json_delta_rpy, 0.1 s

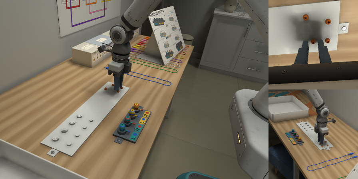R 608 -81 34, 1 0 -100, -8 -100 0, 20. Base. Camera 375 597 464, 20 -83 -52, -95 -29 10

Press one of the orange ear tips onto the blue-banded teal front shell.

{"arm": {"position": {"x": -0.2, "y": 0.8, "z": -5.7}}}
